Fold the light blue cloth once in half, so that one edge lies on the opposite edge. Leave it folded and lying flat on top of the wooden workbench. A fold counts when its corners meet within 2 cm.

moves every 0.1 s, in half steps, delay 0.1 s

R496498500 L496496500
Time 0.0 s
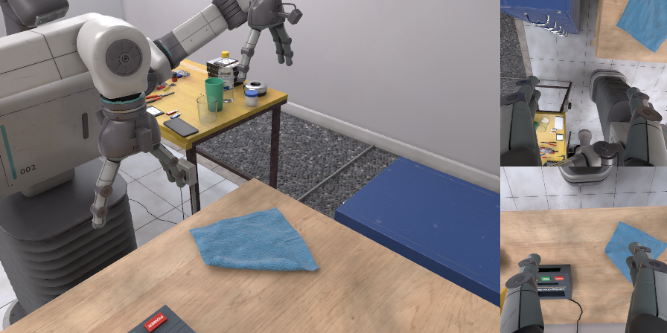C533 R455602376500600500567500574126t500425646i512574647m488574647e365558343 L508578464500600500433500426126t500575645i512426647m488426647e488562546

R506498504500504500500t500503500i500499500m500499500
R520502512500508500500t500507503i500494502m500494502
R544506524500516500500t500502500i500498500m500498500 L498498501
R570512535500526500500t500504501i500497501m500497501
R581516541499532498500t500513503i500491503m500491503e579500553
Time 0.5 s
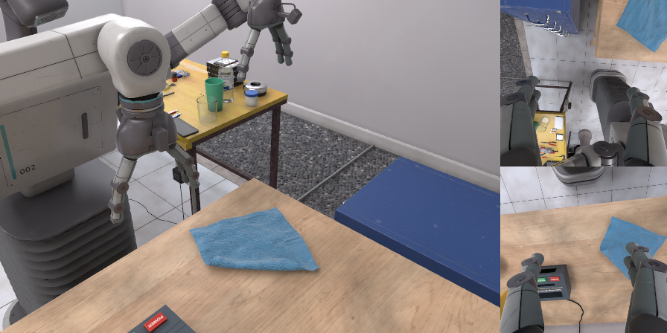C533 R465604380499600500576500565123t500430647i512570648m488570648e375558348 L508578464500600500433500426126t500575645i512426647m488426647e488562546

R581518541499536498500t500500499i500500499m500500499e577502558
R573516538499536498500t500506501i500494501m500494501e570506558
R565518534499534498500t500493497i500504498m500504498e565512556
R557518531499534498500t500501500i500500499m500500499e558514554
R554520528499534498500t500494498i500504498m500504498e554518554
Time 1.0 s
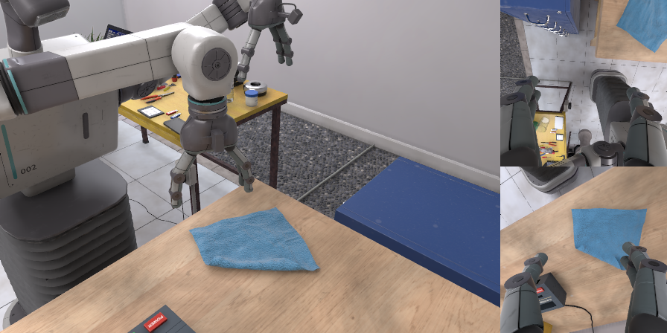C533 R486609391499600500593501537117t500433647i512567648m488567648e393559364 L508578464500600500433500426126t500575645i512426647m488426647e488562546

R552524527501534497500e550522551
R546522523501534497500
R538522519499534498500
R531522518499534498500
R526524516500534500500
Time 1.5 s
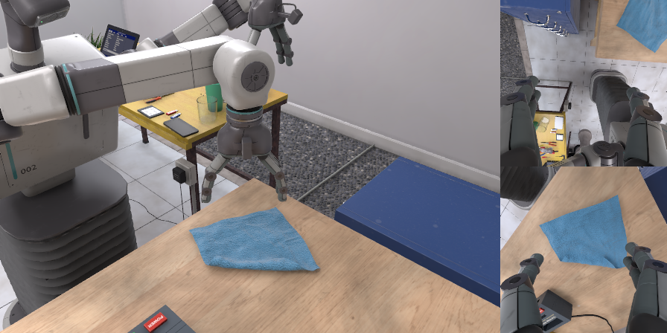C533 R498616397500600500600500505123t500429646i512569647m488569647e404564376 L508578464500600500433500425126t500575645i512426647m488426647e488562546

R522526513500536500500
R514528509499536498500
R509528505499534498500e514514518
R503520503500528500500e511512517
R499510503500518500500e510510513
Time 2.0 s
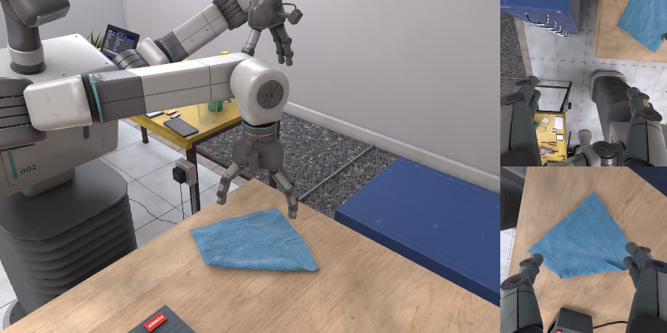C533 R503624399499600500596501473123t500429646i512569647m488569647e408568381 L508578464500600500433500426126t500575645i512426647m488426647e488562546

R496506501499510498500
hold
hold
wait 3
R494496500
R492494501
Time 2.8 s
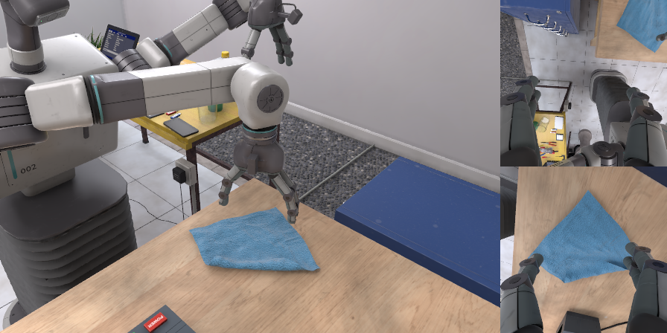C533 R503625399500600499595500469123t500429646i512569647m488569647e407568380 L508579464499600500433500426126t500575645i512426647m488426647e488562546

hold
R496496500
hold
hold
R496518500
R497536497
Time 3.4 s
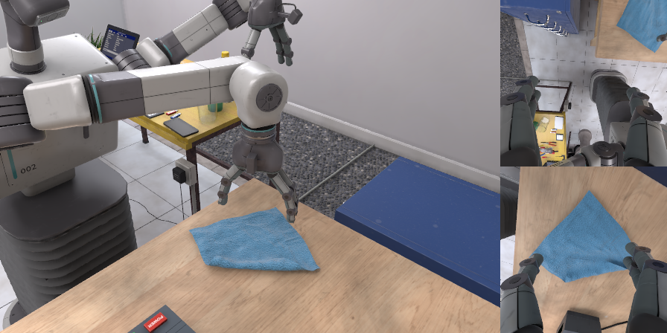C533 R503626399500600499595500469123t500429646i512569647m488569647e407568380 L508578464500600500433500426126t500575645i512426647m488426647e488562546

R497546497
R497546497
R497538499e509522501
R496528500e509514505
R496518501
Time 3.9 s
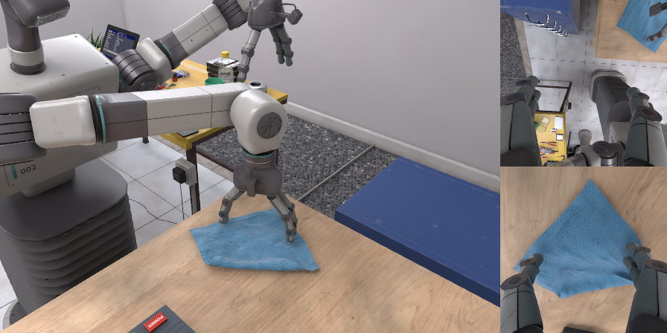C533 R503638399500600500595500469123t500429646i512569647m488569647e408572378 L508579464499600500433500426126t500575645i512426647m488426647e488562545

R496512500
hold
hold
hold
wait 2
R496498500
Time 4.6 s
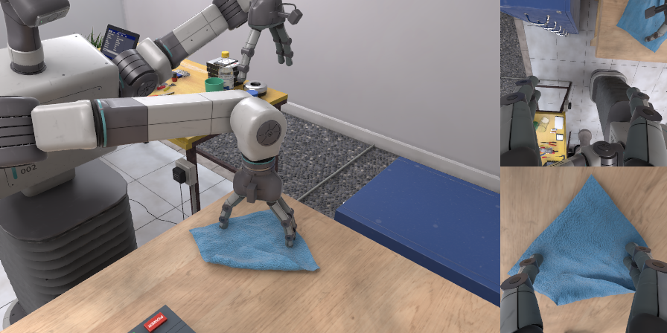C533 R503640399500600499595500469123t500429646i512569647m488569647e408573377 L508578464499600500433500426126t500575645i512426647m488426647e488562546

R496500500
R496502500
hold
hold
R498500501
R498502501
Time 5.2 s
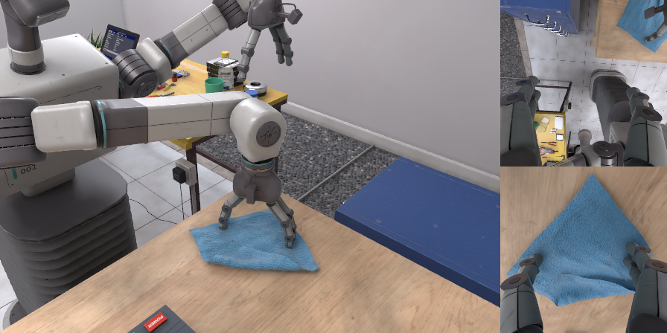C533 R503641398500600499595500469123t500429646i512569647m488569647e408573377 L508578464500600500433500426126t500575645i512426647m488426647e488562546

R496502500
hold
Rt500501500
hold
hold
R496502500500506500500
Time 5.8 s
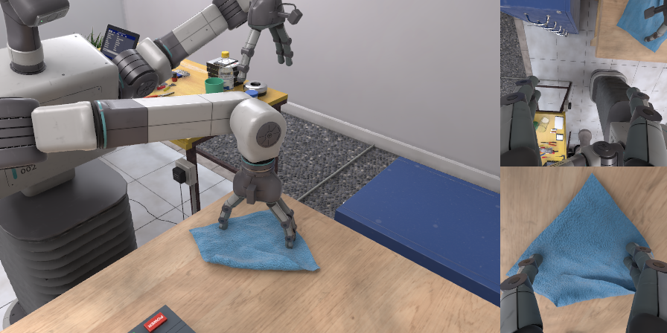C533 R503641398500600500595500469124t500429645i512570646m488570646e408573377 L508579464499600500433500426126t500575645i512426647m488426647e488562546

R496502500500512500500
R494502500500522500500
R490502502500532500500
R486502503500538500500i500500501m500500501e499494503
R484502504500540500500t500502501e499492503
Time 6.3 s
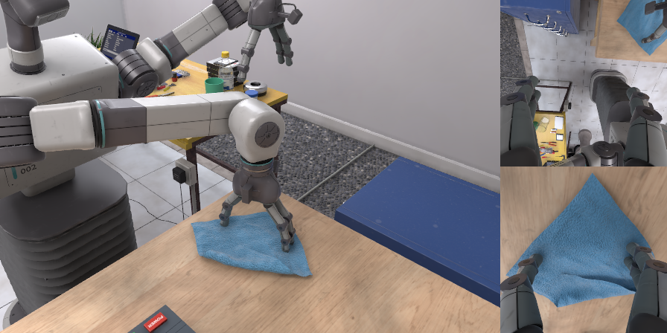C533 R501641399500600499584500446125t500429645i512571646m488571646e407572377 L508579464499600500433500426126t500575645i512426647m488426647e488562545

R483502505500538500500i500499501m500499501e497494499
R483502505500538500500i500498501m500498501e497496497
R481502506500538500500i500497501e496490500
R478504504500538500500m500498500
R476504505500540500500i500499500m500499500
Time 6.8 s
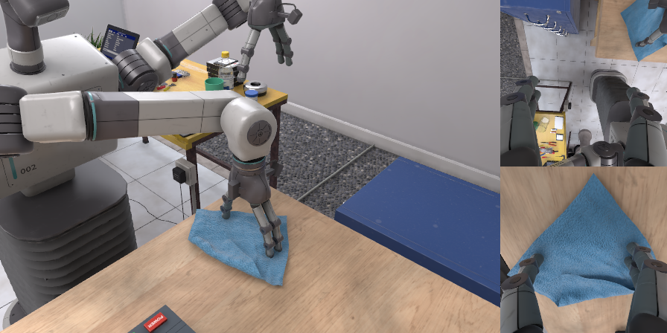C533 R497641400500600500560500420123t500430646i512570647m488570647e405567375 L508579464499600500433500426126t500575645i512426647m488426647e488562545

R475504508500540500500t500504501i500497501m500497501
R473504508500538500500t500507502i500495502m500495502
R472504507500538500500t500506501m500496501
R472504507500538500500t500503501i500497501e492482501
R471506507500538500500m500499500
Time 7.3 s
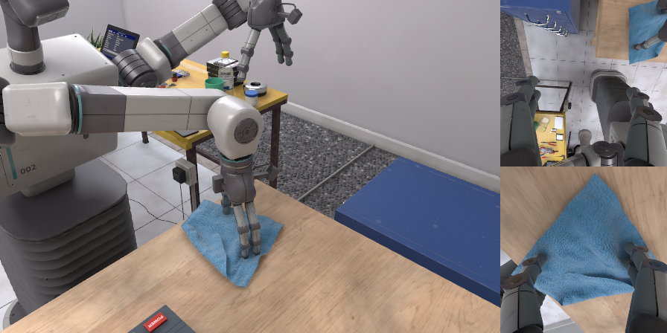C533 R492640401500600500532500405115t500436647i512568648m488567648e401562373 L508578464499600500433500425126t500575645i512426647m488426647e488562545

R470506510498538501500t500499500i500499500
R467506509498538501500t500498500m500501500
R467506509500538500500t500498499i500500499
R467506509500540500500
R465504510499538503500t500499499e488478507
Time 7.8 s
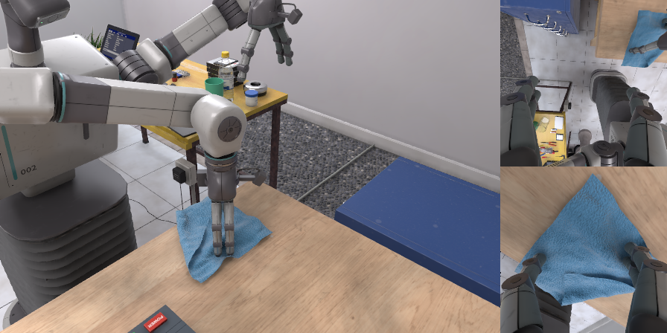C533 R485641403501600500497500400119t500433646i512568647m488570647e396555372 L508578464499600500433500426126t500575645i512426647m488426647e488563545

R463504510501538502500m500499500e488476507
R462504508500538500500
R461504509500538500500
R461504509501538502500
R461502509501538502500
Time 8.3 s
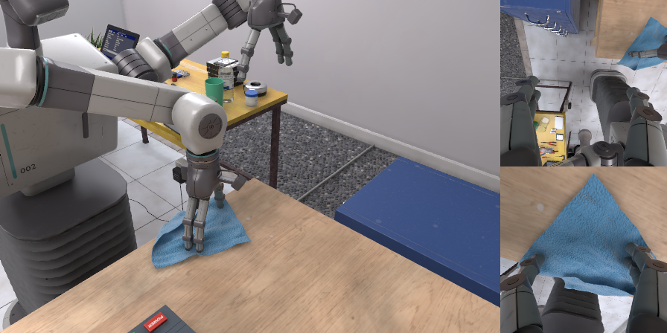C533 R476641406500600500462500407121t500432645i512569646m488570647e391548373 L508578464499600500433500426126t500575645i512426647m488426647e488562546

R459502510501538502500e484478509
R459502510500536500500e484476513
R469502508500526500500e491484510
R478502504501518502500
hold
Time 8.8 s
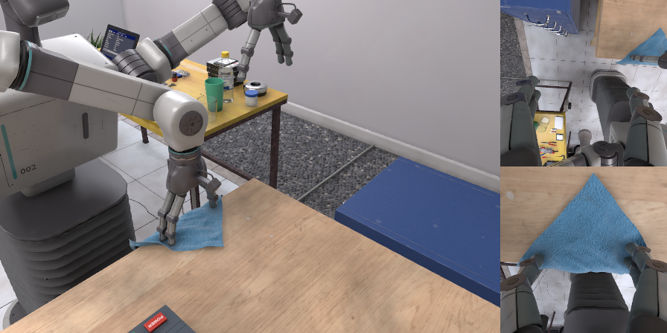C533 R468641408500600500439500421121t500431645i512569646m488570647e386541376 L508578464500600500433500426126t500575645i512426647m488426647e488562546

hold
hold
hold
hold
hold
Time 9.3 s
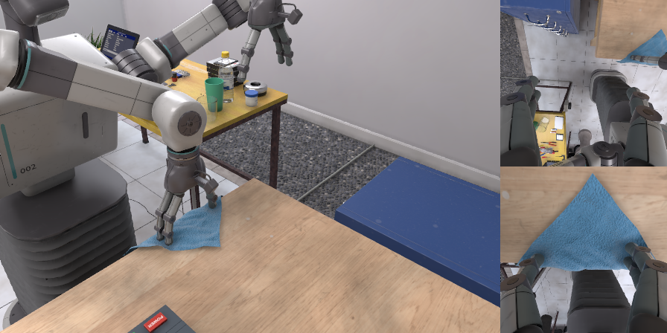C533 R468641408500600500438500422121t500431645i512568647m488570647e386541376 L508578464499600500433500426126t500575645i512426647m488426647e488562546

hold
hold
hold
hold
hold
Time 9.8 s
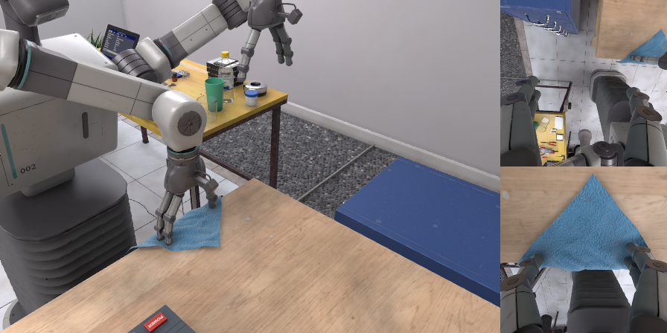C533 R468641408500600500438500422121t500431645i512568646m488570647e386541376 L508578464500600500433500426126t500575645i512426647m488426647e488562546

hold
hold
hold
hold
hold
